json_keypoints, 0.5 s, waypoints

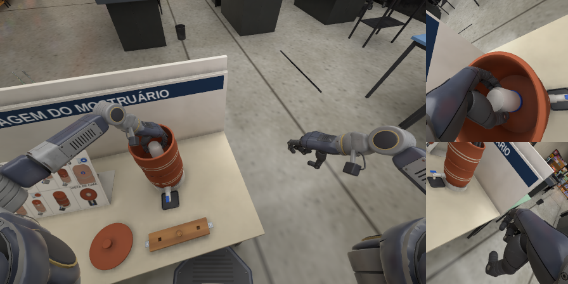R 414 -299 362, 2 7 -100, 69 72 7, 29, tips 16 16 107, 16 78 108, 6 43 74, -10 40 66, -21 39 60. L 513 235 287, -10 15 -98, -56 81 18, 45, tips 16 -15 124, 24 -75 125, 6 -75 125, -10 -40 60, -21 -40 54. Base. Head 0 54. Camera 106 -1 886, 59 0 -81, 0 -100 0
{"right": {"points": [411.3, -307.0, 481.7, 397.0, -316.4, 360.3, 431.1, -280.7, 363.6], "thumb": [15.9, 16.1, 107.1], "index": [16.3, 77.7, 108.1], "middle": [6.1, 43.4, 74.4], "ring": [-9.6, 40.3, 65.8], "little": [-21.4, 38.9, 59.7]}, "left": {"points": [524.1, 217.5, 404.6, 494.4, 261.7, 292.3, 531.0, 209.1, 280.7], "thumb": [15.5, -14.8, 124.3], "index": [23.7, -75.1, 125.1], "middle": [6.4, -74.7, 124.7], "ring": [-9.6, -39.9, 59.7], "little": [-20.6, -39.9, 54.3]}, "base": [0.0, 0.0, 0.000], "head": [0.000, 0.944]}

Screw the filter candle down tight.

{"right": {"points": [411.4, -306.8, 481.7, 397.2, -316.3, 360.4, 431.1, -280.7, 363.6], "thumb": [16.3, 16.0, 107.0], "index": [16.8, 77.7, 108.3], "middle": [6.1, 43.5, 73.7], "little": [-20.8, 39.6, 59.0]}, "left": {"points": [499.9, 217.0, 401.9, 521.3, 258.4, 288.6, 498.3, 214.9, 279.4], "thumb": [17.3, -46.6, 116.2], "index": [21.7, -57.6, 121.1], "middle": [6.2, -58.1, 119.6], "ring": [-9.6, -41.0, 56.7], "little": [-21.2, -40.9, 51.6]}, "base": [0.0, 0.1, 0.000]}
